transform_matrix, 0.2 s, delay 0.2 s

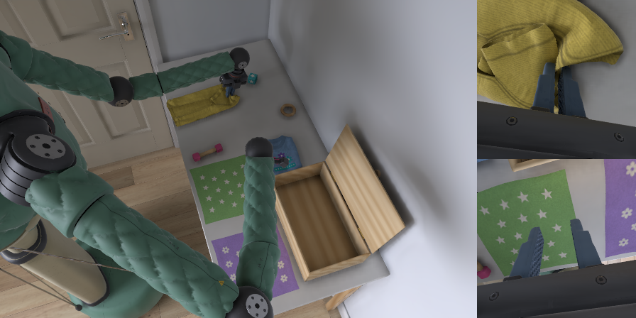R 601 -378 952, 0 0 -100, -35 -94 0, 33. L 840 107 797, -23 6 -97, 94 -25 -24, 6. Base. Camera 181 -830 2155, 31 41 -86, 79 -61 -1
right matrix: 0.937 -0.350 0.003 0.601 -0.350 -0.937 0.000 -0.378 0.002 -0.001 -1.000 0.952; gripper: 0.033
left matrix: 0.257 0.939 -0.230 0.840 0.966 -0.249 0.063 0.107 0.002 -0.239 -0.971 0.797; gripper: 0.006
base: 0.000 0.000 0.000

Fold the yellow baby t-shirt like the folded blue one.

right matrix: 0.937 -0.350 0.002 0.601 -0.350 -0.937 0.000 -0.378 0.002 -0.001 -1.000 0.952
left matrix: 0.257 0.938 -0.234 0.838 0.966 -0.248 0.066 0.108 0.004 -0.243 -0.970 0.797; gripper: 0.007
